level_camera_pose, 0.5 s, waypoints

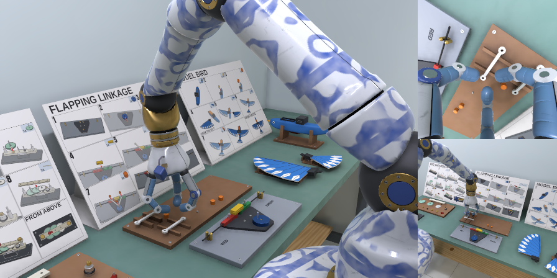R -69 431 810, 13 99 -8, -82 15 55, 26, tips 0 -21 132, 17 11 132, -18 10 132. Base. Camera 485, 0 32 95, 100 -1 0
R483608452513599492418515555026t500500500i500500500m500500500 B500500500

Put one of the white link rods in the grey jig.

R481610452512599492418515555025t500501500i499501500m501501499
